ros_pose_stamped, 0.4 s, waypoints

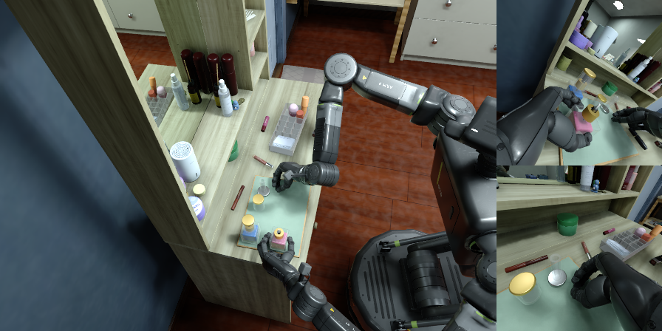R 547 -177 28, 44 16 -88, 33 -94 0, 7, tips 15 35 124, 24 56 126, 7 59 126, -10 40 64, -21 39 58. L 550 26 55, -14 -93 -34, -99 15 0, 47, tips 16 -15 124, 24 -77 125, 6 -78 126, -10 -43 56, -22 -41 51. Base. Camera 534 505 1154, 8 -56 -82, -100 -2 -9
right_pose: {position: {x: 0.5472, y: -0.1774, z: 0.0279}, orientation: {x: -0.956, y: -0.164, z: -0.240, w: 0.041}}
right_gripper: {position: 0.0072}
right_thumb: {thumb_x: 0.0154, thumb_y: 0.0354, thumb_z: 0.1242}
right_index: {index_x: 0.0237, index_y: 0.0565, index_z: 0.1256}
right_middle: {middle_x: 0.0065, middle_y: 0.0586, middle_z: 0.1255}
right_ring: {ring_x: -0.0099, ring_y: 0.0402, ring_z: 0.0636}
right_little: {little_x: -0.0210, little_y: 0.0392, little_z: 0.0578}
left_pose: {position: {x: 0.5496, y: 0.0263, z: 0.0545}, orientation: {x: 0.534, y: -0.621, z: 0.374, w: 0.435}}
left_gripper: {position: 0.0472}
left_thumb: {thumb_x: 0.0157, thumb_y: -0.0154, thumb_z: 0.1244}
left_index: {index_x: 0.0240, index_y: -0.0773, index_z: 0.1252}
left_middle: {middle_x: 0.0064, middle_y: -0.0779, middle_z: 0.1256}
left_ring: {ring_x: -0.0101, ring_y: -0.0431, ring_z: 0.0562}
left_little: {little_x: -0.0224, little_y: -0.0414, little_z: 0.0505}
base: {forward: 0.0000, left: 0.0000, turn_left: 0.000}

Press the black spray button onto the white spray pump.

right_pose: {position: {x: 0.5476, y: -0.1549, z: 0.0771}, orientation: {x: -0.942, y: -0.231, z: -0.235, w: 0.058}}
right_gripper: {position: 0.0000}
right_thumb: {thumb_x: 0.0173, thumb_y: 0.0538, thumb_z: 0.1173}
right_index: {index_x: 0.0218, index_y: 0.0475, index_z: 0.1216}
right_middle: {middle_x: 0.0055, middle_y: 0.0487, middle_z: 0.1205}
right_ring: {ring_x: -0.0098, ring_y: 0.0401, ring_z: 0.0589}
right_little: {little_x: -0.0199, little_y: 0.0392, little_z: 0.0544}
left_pose: {position: {x: 0.5496, y: 0.0263, z: 0.0547}, orientation: {x: 0.534, y: -0.621, z: 0.374, w: 0.436}}
left_gripper: {position: 0.0321}
left_thumb: {thumb_x: 0.0174, thumb_y: -0.0329, thumb_z: 0.1214}
left_index: {index_x: 0.0233, index_y: -0.0679, index_z: 0.1234}
left_middle: {middle_x: 0.0060, middle_y: -0.0686, middle_z: 0.1236}
left_ring: {ring_x: -0.0102, ring_y: -0.0432, ring_z: 0.0561}
left_little: {little_x: -0.0221, little_y: -0.0414, little_z: 0.0504}
base: {forward: 0.0000, left: -0.0001, turn_left: 0.000}
